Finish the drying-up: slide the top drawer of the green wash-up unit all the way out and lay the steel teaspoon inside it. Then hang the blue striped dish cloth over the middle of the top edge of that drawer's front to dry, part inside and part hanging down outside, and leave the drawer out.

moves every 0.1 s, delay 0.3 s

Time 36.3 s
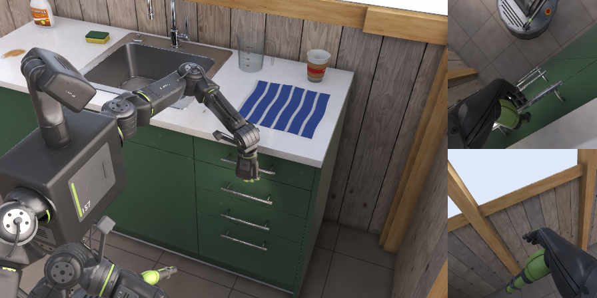C538 R488686370572554543554495416096t515488623i521606624m504606625r487607622l472604602e395713336 L527760547528561574523421557016t515470625i521440626m504439626r488438622l472439609e475691577

R497500492 Lt500494500i500506500m500506500r500506500l500504500
R499500497500501500500 Lt500494500m500505500r500505500l500502500
Lt500493498i500504498m500502499r500507500
Lt502478490i499512494m500504496l501502500
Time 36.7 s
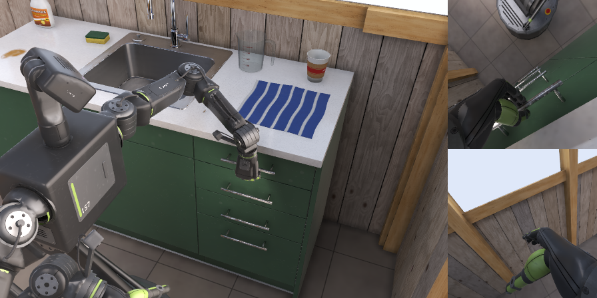C538 R484686360576554537547495412096t515488623i521606624m504606625r487607622l472604602e386712335 L527760547529561574523421557003t515464625i521447626m504446626r488445622l472445609e475691577

Lt505464480i498519490m501507494r501506497l501502499
Lt505462477i498520489m501508495r502507496l501504499
Lt505464479m500506497
R498499499 Lr501504498
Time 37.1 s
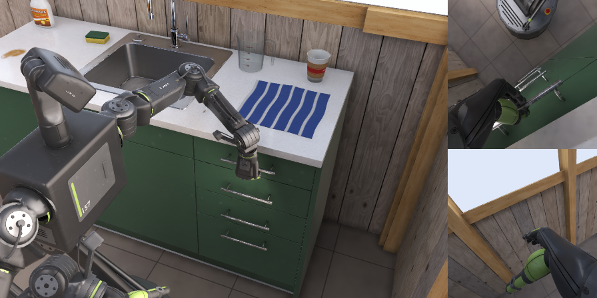C538 R485686359576554536546495411096t515488623i521606624m504606625r487607622l472604602e385712335 L527760547529561574523421557000t515461624i521450625m504451623r487451623l472445610e475691577

Ll502505498
Li498520490l502506498
Lm501505498
Lt506465480l502505498
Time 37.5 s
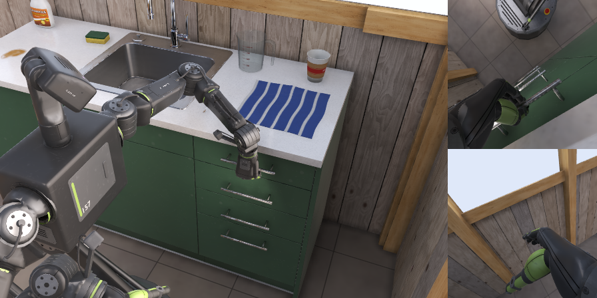C538 R484686360576554536546495411096t515488623i521606624m504606625r487607622l472604602e385712335 L527760547529561574523421557000t515459623i521451624m504454622r488452621l472445610e475691577

Lt506464479l501504499
L498498496
L496498492l501503499
L494499486l501504499
L490498476
L484498464
L480498452
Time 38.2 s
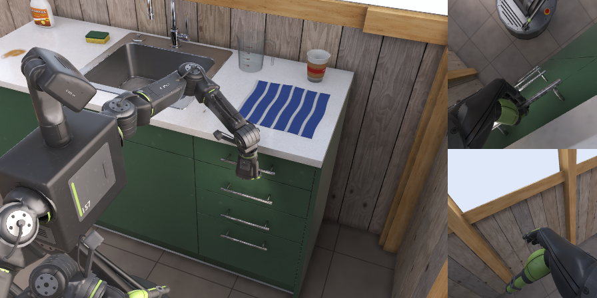C538 R484686360576554536546495411096t515488623i521606624m504606625r487607622l472604602e385711335 L527760547528561574523421557000t515459623i521451625m504454622r488452621l472445610e476691577

L478498448l501504499
R499500499 L480498452t506462478
L481498454
L480498454498499499500
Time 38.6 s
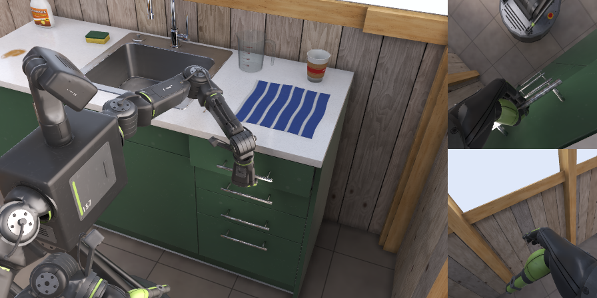C538 R484686360576554536546495411096t515488623i521606624m504606625r487607622l472604602e385711335 L523760535528562573523421557000t515460623i521452624m504455622r488452621l472445610e481692573

L479497452497499500500
R498499499 L479497451497500501500
L479497451497500501500
L479497451496499501500
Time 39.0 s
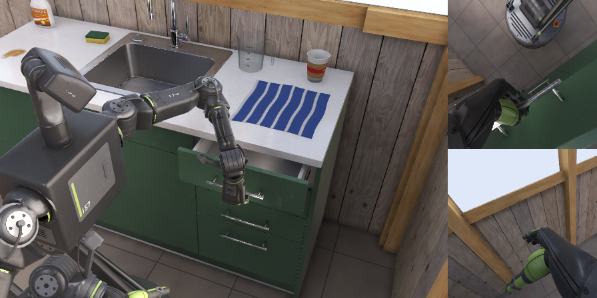C538 R485686360576554536546495411096t515488623i521606624m504606625r487607622l472604602e385712335 L515760515529562573523421557000t515460623i521451625m504455622r488452621l472445610e491696562

L479497451495499501500t506463479
L479497452495499501500
L479497452495499501500
L479496452495500501500i497521489
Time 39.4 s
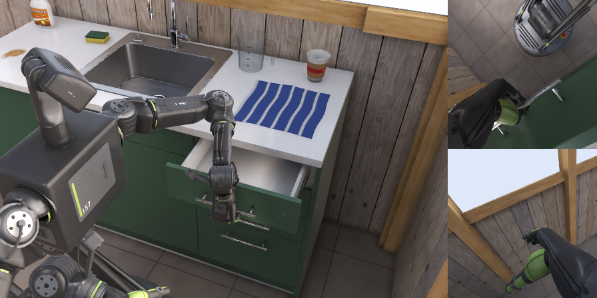C538 R484686359576554536546495411096t515488623i521606624m504606625r487607622l472604602e385711335 L506760492527566570525425561000t515459623i521451625m504454622r488452621l472445610e501701543

L479496451495500501500
L479496451495499501500
L479496452494499500500
R499499501 L480496455495500500500
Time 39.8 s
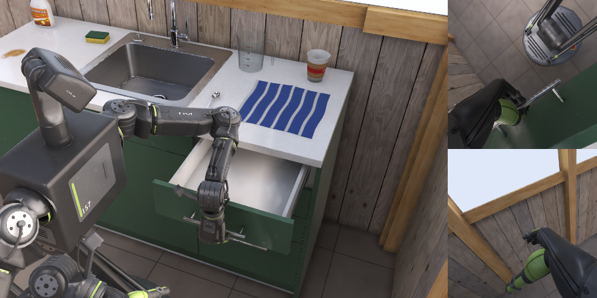C538 R484686359576554536546495411096t515488623i521606624m504606625r487607622l472604602e385711335 L498760471525571566527429565000t515459623i521450625m504454622r488452621l471445610e505705525

L482496459496500500500
L484496465496499500500
L488496473497499500500
L491496481
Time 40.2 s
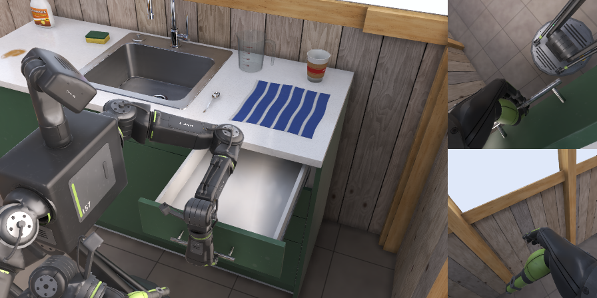C538 R484686359576554536546495411096t515488623i521606624m504606625r487607622l472604602e385711335 L491760454524574563528433569000t515458623i522450625m504454622r488452621l471444610e506707511

L494496488m501505497
L496496493
hold
hold
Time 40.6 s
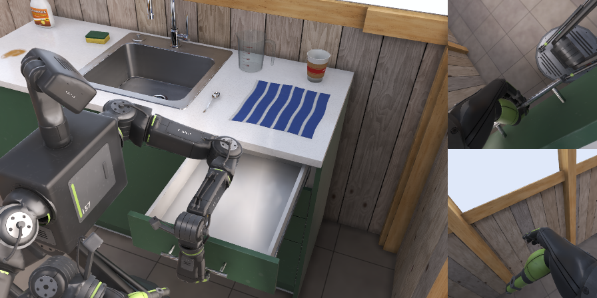C538 R484686359576554536546495411096t515488623i521606624m504606625r487607622l472604602e385711335 L486760442523576561528435570000t515458623i522450625m504454622r488452621l471444610e504708500

Lm499505497
hold
L498496498
L497496496
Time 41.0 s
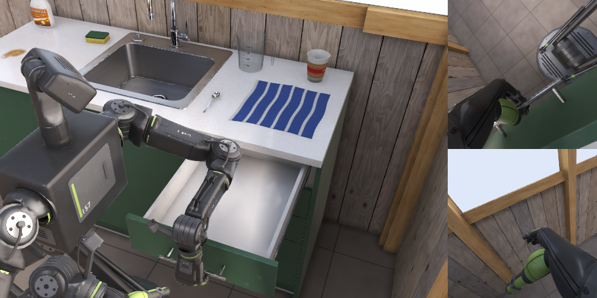C538 R484686359576554536546495411096t515488623i521606624m504606625r487607622l472604602e385711335 L486760440523576561528435571000t516458623i522450625m506454622r488452621l472444610e504708498

L496496494
L496496494
L496496494
L496496494
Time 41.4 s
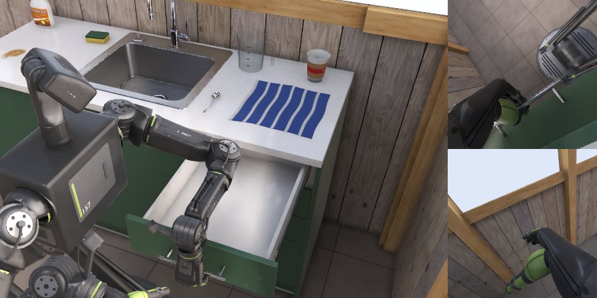C538 R484686359576554536546495411096t515488623i521606624m504606625r487607622l472604602e385711335 L485760439523576561528435571000t515458623i522450625m505455622r488452621l472444610e504709497

L496496494
L496496494
L496496494
L496496494
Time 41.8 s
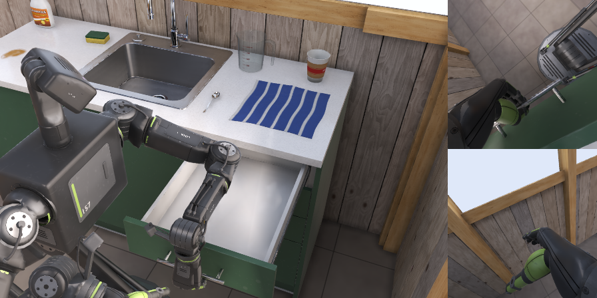C538 R484686359576554536546495411096t515488623i521606624m504606625r487607622l472604602e385711335 L484760437523576561528435571000t515458623i522450625m505455622r488452621l472444610e503709495

L495496493
L499499501500500500500i497521489
hold
R499499500
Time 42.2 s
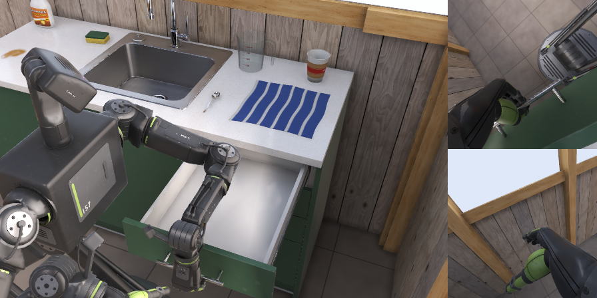C538 R485686360576554536546495411096t515488623i521606624m504606625r487607622l472604602e385711335 L484761436523576561528435571000t515459623i522451625m505455622r488452621l472444610e503709493

L499498500
R500499502
Li498522489
Lt503477489i499514494m500503498r500502499l501503499
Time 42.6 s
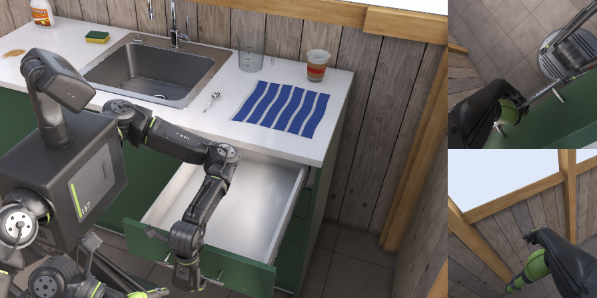C538 R484686359576554536546495411096t515488623i521606624m504606625r487607622l472604602e385711335 L484761436523576561528434570000t515458623i521450625m505455622r488453621l471445610e503709494

L499499500t500496499i500503499m500501500r500501500l500501500
Lt500502500i501499500m500498500r500498500l500498500
Lt501503500i503497500m500496500r500496500l500496500
L500499501t500507500i501489501m500491501r499489500l501489499
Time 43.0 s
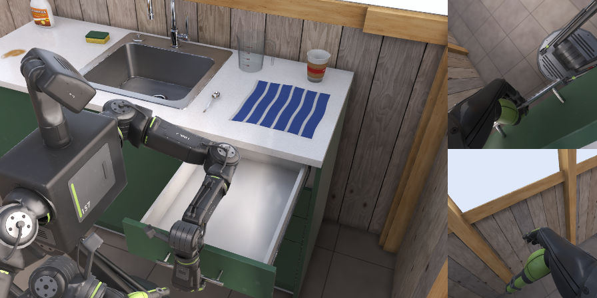C538 R484686359576554536546495411096t515488623i521606624m504606625r487607622l472604602e385712335 L484761436523576561528435570000t515459623i518449625m504455622r488453621l471445610e503709494

Lt500515500i501485499m500480503r500483500l501486499
R499498502 L500498501t500513501i501485500r500487500l501491499
L499497500i500491500m500487502r500490500l500493500
L498494498m500494501r500493501l500497500
